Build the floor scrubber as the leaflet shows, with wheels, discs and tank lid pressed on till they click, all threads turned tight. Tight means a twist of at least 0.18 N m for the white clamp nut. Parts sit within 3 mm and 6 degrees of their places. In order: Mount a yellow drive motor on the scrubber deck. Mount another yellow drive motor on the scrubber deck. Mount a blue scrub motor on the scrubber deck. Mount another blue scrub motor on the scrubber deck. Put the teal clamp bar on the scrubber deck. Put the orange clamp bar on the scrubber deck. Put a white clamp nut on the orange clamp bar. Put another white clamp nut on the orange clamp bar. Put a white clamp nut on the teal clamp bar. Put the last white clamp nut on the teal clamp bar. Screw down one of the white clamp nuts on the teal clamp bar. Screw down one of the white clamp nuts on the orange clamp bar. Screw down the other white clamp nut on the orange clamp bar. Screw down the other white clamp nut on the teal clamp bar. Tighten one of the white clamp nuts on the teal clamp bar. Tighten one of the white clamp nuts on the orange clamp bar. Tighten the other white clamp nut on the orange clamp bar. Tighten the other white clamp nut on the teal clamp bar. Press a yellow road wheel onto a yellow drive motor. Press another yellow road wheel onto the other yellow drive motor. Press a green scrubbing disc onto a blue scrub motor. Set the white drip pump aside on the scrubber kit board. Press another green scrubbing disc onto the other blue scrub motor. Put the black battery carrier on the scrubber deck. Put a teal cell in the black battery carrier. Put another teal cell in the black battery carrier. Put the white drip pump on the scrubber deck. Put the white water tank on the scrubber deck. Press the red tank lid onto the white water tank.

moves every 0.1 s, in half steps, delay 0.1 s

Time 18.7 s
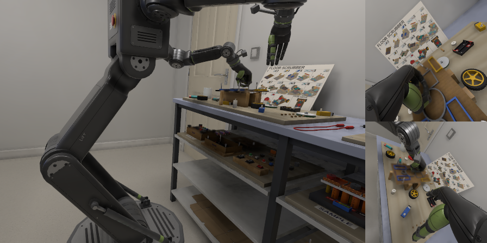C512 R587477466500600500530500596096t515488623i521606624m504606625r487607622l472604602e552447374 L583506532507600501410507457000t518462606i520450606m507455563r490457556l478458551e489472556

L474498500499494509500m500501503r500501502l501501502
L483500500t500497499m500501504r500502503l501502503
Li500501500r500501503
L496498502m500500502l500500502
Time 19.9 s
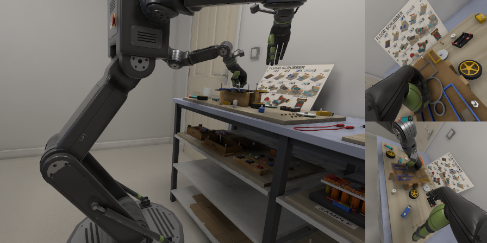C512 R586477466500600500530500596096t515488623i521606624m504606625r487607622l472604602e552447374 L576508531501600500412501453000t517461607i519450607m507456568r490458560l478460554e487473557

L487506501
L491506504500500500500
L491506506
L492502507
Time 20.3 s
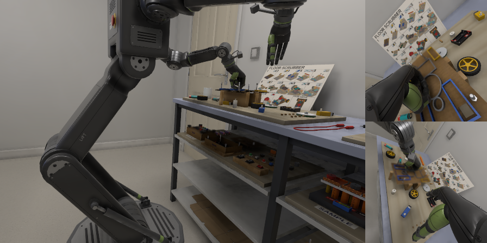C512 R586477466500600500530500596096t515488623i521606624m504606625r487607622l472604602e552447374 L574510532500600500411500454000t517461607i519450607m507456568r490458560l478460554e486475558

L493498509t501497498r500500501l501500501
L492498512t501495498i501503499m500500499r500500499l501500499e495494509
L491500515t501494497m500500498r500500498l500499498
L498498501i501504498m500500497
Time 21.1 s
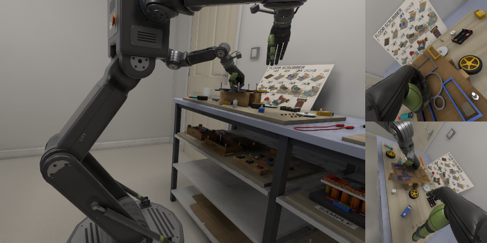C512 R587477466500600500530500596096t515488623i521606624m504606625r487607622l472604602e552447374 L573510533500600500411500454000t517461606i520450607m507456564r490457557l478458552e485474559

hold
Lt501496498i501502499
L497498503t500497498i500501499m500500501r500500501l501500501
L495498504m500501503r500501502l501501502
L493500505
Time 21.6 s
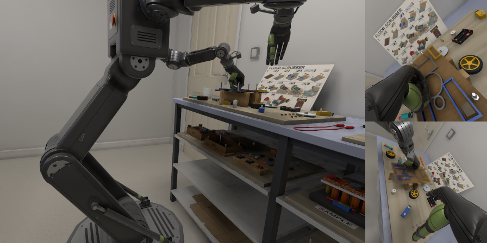C512 R586477466500600500530500596096t515488623i521606624m504606625r487607622l472604602e552447374 L573510533500600500411500454000t517461606i520450607m507455564r490458557l478459552e485474560

L492500507t501496498i501502499r500500502
L492500507t501495498i501503499
Lm500500499r499500499
Lt500495497i500504498m500499498r499499498l500499499
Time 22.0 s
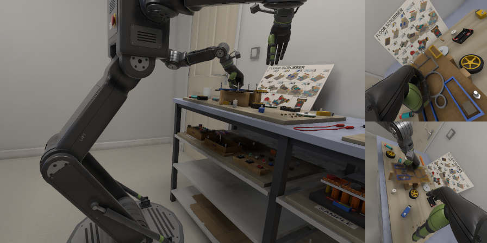C512 R586477466500600500530500596096t515488623i521606624m504606625r487607622l472604602e552447374 L572510534500600500411500454000t518460606i520450607m507456566r490458559l479460553e484474560

L494502502t501494497
Lm500499498r500499498l500499499
Lt501494497
L493500503l500500499
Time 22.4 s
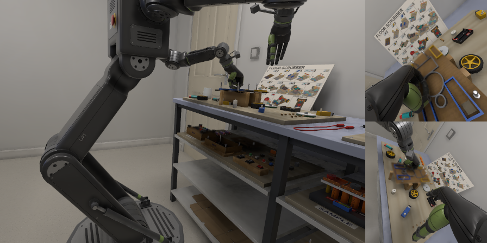C512 R587477466500600500530500595096t515488623i521606624m504606625r487607622l472604602e552447374 L572510534500600500411500454000t517460606i519450607m507455563r490457557l478458552e484474561

L479488496
L461478488
L436480481i501505497
L418490479
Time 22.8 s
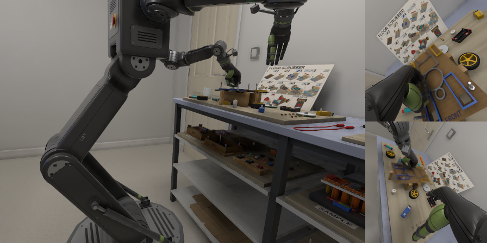C512 R587477466500600500530500596096t515488623i521606624m504606625r487607622l472604602e552447374 L566507532500600500411500453000t517460606i519450607m507455563r490457556l478458551e482475562

L421504487
L440510496
L466508501
hold
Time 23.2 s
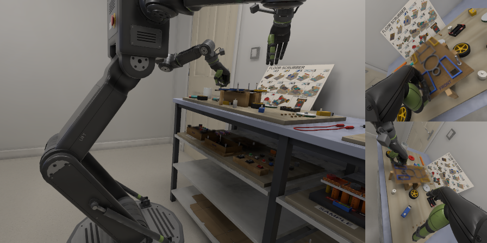C512 R586477466500600500530500596096t515488623i521606624m504606625r487607622l472604602e552447374 L552508530501600500411501454000t517460606i519450607m507455563r490457556l478458551e473478567

Lt500498499i500502499
Li500501499m500501502r500501501l501500501
Lt500499499m500501503r500501502l501501502
L496500506m500501504r500501503l501501503
L497502510
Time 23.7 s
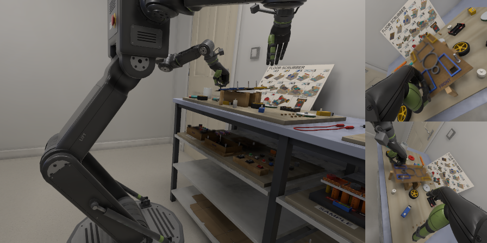C512 R586477466500600500530500596096t515488623i521606624m504606625r487607622l472604602e552447374 L552508530500600500411500454000t517461606i519449607m507455564r490458557l478459552e473478568

L497502514r500500502
L498502516m500500502l500500501
L498500516
L499498513
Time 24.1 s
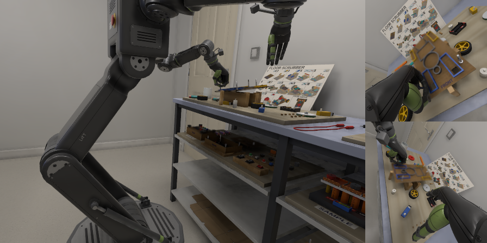C512 R587477466500600500530500596096t515488623i521606624m504606625r487607622l472604602e552447374 L552508532500600500411500454000t517461606i519449607m507456567r490458560l479460554e471478569

L497498508
hold
hold
hold
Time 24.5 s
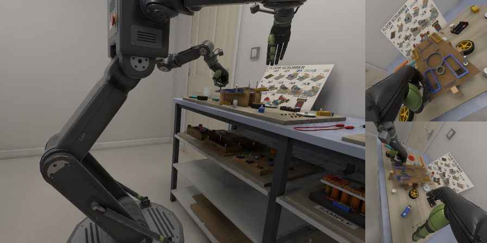C512 R587477466500600500530500596096t515488623i521606624m504606625r487607622l472604602e552447374 L552508534500600500411500454000t517461606i519449607m507456567r490458560l478460555e471478569

hold
hold
hold
hold
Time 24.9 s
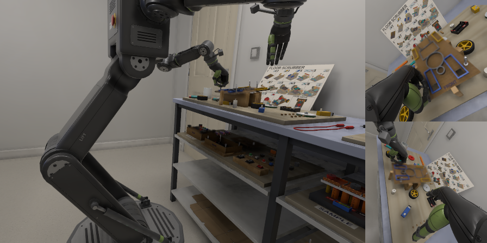C512 R587477466500600500530500596096t515488623i521606624m504606625r487607622l472604602e552447374 L552508534500600500411500454000t517461606i519449607m507456567r490458560l478460555e471478569

hold
L499496503t501498499
L499494503
L500492500
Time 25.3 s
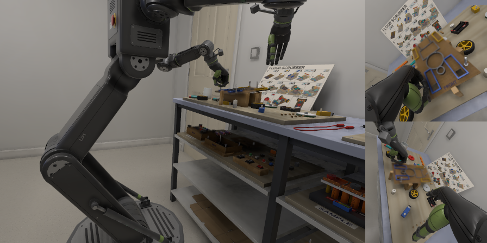C512 R587477466500600500530500596096t515488623i521606624m504606625r487607622l472604602e552447374 L552508534500600500411500454000t517461606i519449607m507456567r490458560l478460555e471478569

L500492500
L500492500
L500492500
L500490500
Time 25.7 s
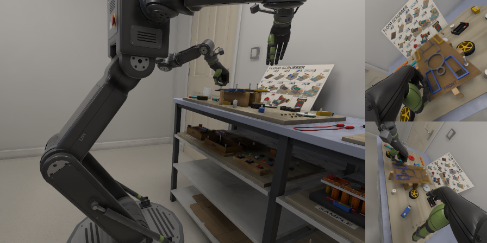C512 R586477466500600500530500596096t515488623i521606624m504606625r487607622l472604602e552447374 L552507534500600500411500454000t517461606i519449607m507456567r490458560l478460555e471477569

L501488497
L500482496
L498474496
L498464494
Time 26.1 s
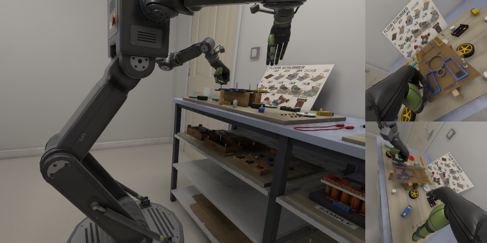C512 R586477466500600500530500596096t515488623i521606624m504606625r487607622l472604602e552447374 L553504533500600500411500454000t517461606i519449607m507456567r490458560l478460555e473476569

L497460493
L496472495
hold
hold
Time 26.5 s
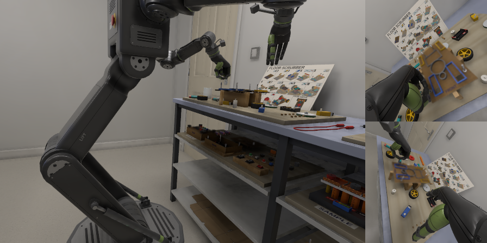C512 R586477466500600500530500596096t515488623i521606624m504606625r487607622l472604602e552447374 L553498532500600500411500454000t517461606i519449607m507456567r490458560l478460555e475474569

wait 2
L497498499
Ri499500500m500493500r500499500
Ri497500500m500467494r500480501l501492504
Ri495500500m501445473r501448487l503463506
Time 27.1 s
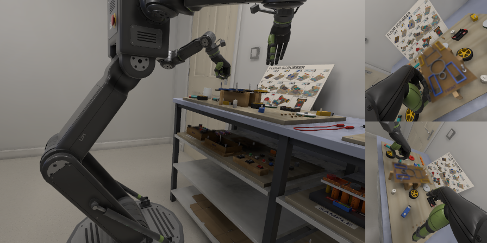C512 R586477466500600500530500596096t515488623i520606624m504601625r487605622l472604602e552447374 L553498532500600500411500454000t517461606i519449607m507456567r490458560l478460555e475474568

Ri495500500m502450457r502438457l507439486
Rm502474461r502460447l506448460
Rl504475456
Rm500498493r501499488
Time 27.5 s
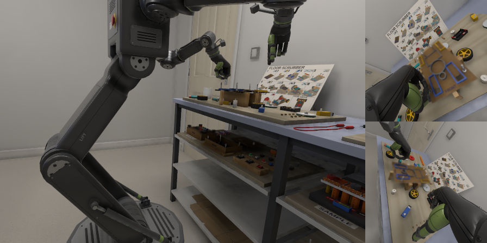C512 R586477466500600500530500596072t515488623i515605624m506544581r489540575l479539578e552447374 L553498532500600500411500454000t517461606i519449607m507456567r490458560l478460555e475474568

Rm500499495r500500498
Rr500500498l501500498
Rr500500498l501500498
Rr500500498
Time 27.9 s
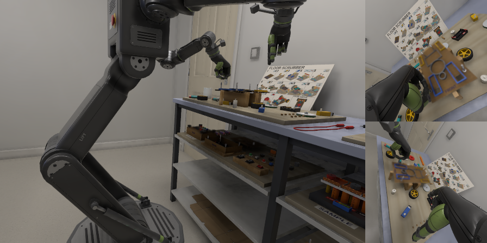C512 R586477466500600500530500596072t515488623i515605624m506543575r490540568l479538562e552447374 L553498532500600500411500454000t517461606i519449607m507456567r490458560l478460555e475474568

Rr500500498l500500498
hold
Li500501500
Lt501502504i499495508m499500501r500501500
Lt499517515i496477518m499500502r500501501
Lt498536518i494456517m500499503r500501503l500500502
Lt498544511i497454506m500499503r500501505l501502503
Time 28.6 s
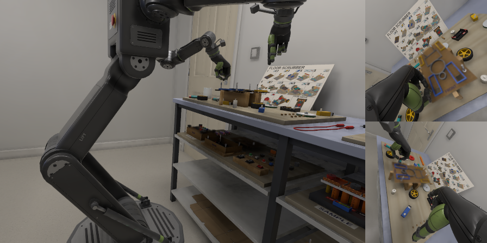C512 R586477466500600500530500596072t515488623i515605624m506543574r490540566l479539560e552447374 L553498532500600500411500454002t518465613i517441618m506456568r490459561l478460555e475474568

Lt499533502i500471498m500501505l501501504
Li501488497l501501503
Lt499507499i501497499r500500501
Ll500500501
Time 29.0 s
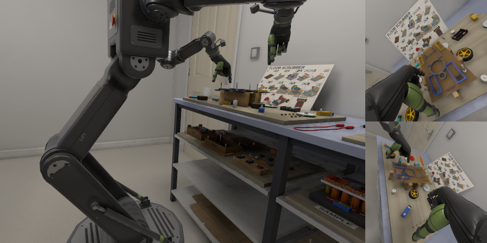C512 R586477466500600500530500596072t515488623i515605624m506543574r490540566l479539560e552447374 L553498532500600500411500454069t516510624i515395624m506457574r490460566l479461559e475474569

hold
hold
hold
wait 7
R508514531500508500500 L489486505491494489500t500491502i500510502
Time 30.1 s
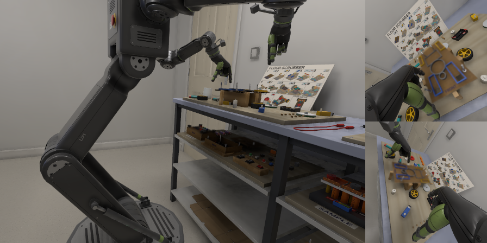C512 R586477466500600500530500596072t515488623i515605624m506543574r490540566l479539560e552447374 L553498532500600500411500454071t515512623i515395624m506457574r490460566l479461560e475474568

R519534563500516500500 L478476509482486477500t500484502i500518502
R527550593500522500500 L469482515475480469500t500486501e437524526
R531554604499526498500 L467494515468476463500i500511500e421534523
R534560609499528498500 L465500514466472460500i500510500e412544516
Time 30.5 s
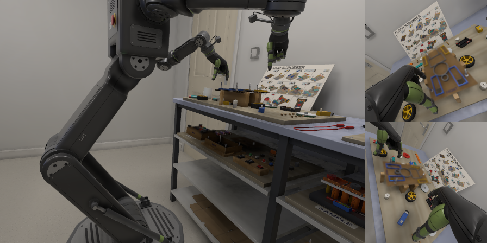C512 R591484477499600501539500592072t515488623i515605624m506543574r490540566l479539560e556450384 L550495533514598489416506446050t515499626i515411626m506457574r490460566l479461560e467477572

R535558607499530498500 L463502511466472460500t500498498i500511500e409544509
R533558603501528497500 L465506510467474462500t500490500i500511500
R529558594501524497500 L467510509470476463500t500488500i500505500
R521558567501518497500 L468516506472478464500t500489500i500505500
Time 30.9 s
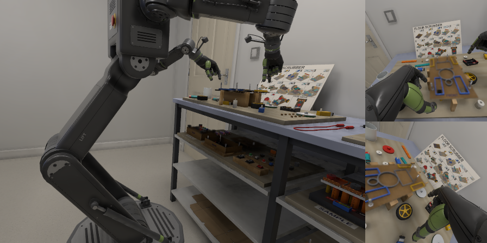C512 R599497501499600500557500582072t515488623i515605624m506543574r490540566l479539560e561454407 L544495535546584471432512428037t515493624i515424626m506457574r490460566l479461560e447486575

R513550538501512497500 L472524505474478467500t500490500
R505530513 L476540503476480473500t501500500i500506499
L481554501482484477500t501495499i501509498m500500497r500500498l500500498
R499498498 L489558500490492487500t500499500i500502500m500499500r499500500l501500500e457524474
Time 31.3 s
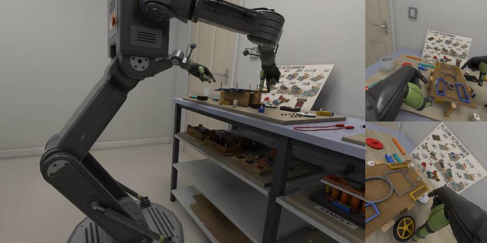C512 R602508511500600500565500576072t515488623i515605624m506543574r490540566l479539560e560459419 L539500537569564465447511416023t515481625i515429626m506457574r490460566l479461560e429494570

L495552498496498495500t500494499i500503499m500500499r500500499l500500499
L497530499t499498500i499495501m500500502r500500501l500500501
L499510498
R499498498
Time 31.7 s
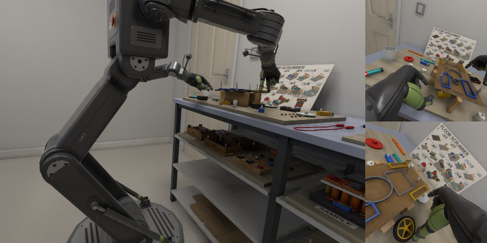C512 R602508511500600500565500576072t515488623i515605624m506543574r490540566l479539560e560459419 L537511537574558465451510413017t515477624i516432625m506457573r490460565l479461559e422498566

Li500499500
hold
hold
R500498496 L501496497
hold
